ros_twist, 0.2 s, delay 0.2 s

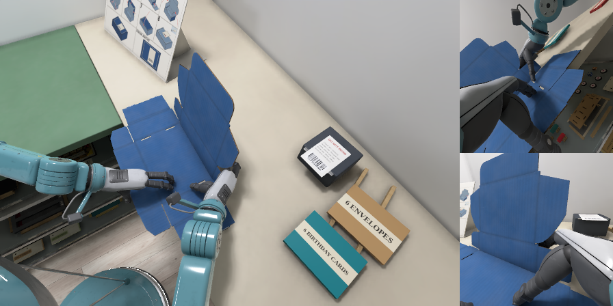R 575 -55 29, 26 69 -68, 96 -22 14, 96, tips 15 -12 123, 21 106 124, 4 105 126. L 435 41 -1, 22 -15 -96, -80 54 -27, 96, tips 15 20 119, 21 -103 124, 4 -109 124. Base. Camera 371 -274 644, 40 31 -86, 64 -76 2

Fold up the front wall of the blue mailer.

right_twist: {linear: {x: -0.003, y: -0.002, z: -0.006}, angular: {x: 0.00, y: 0.00, z: 0.00}}
right_gripper: {position: 0.096}
right_thumb: {thumb_x: 0.000, thumb_y: 0.000, thumb_z: 0.000}
right_index: {index_x: 0.000, index_y: 0.000, index_z: 0.000}
right_middle: {middle_x: 0.000, middle_y: 0.000, middle_z: 0.000}
left_twist: {linear: {x: -0.045, y: -0.060, z: 0.033}, angular: {x: -0.44, y: -0.60, z: -0.13}}
left_gripper: {position: 0.086}
left_thumb: {thumb_x: 0.000, thumb_y: -0.033, thumb_z: 0.008}
left_index: {index_x: 0.000, index_y: 0.018, index_z: -0.001}
left_middle: {middle_x: 0.000, middle_y: 0.039, middle_z: -0.001}
cmd_vel: {linear: {x: 0.000, y: 0.000}, angular: {z: 0.00}}
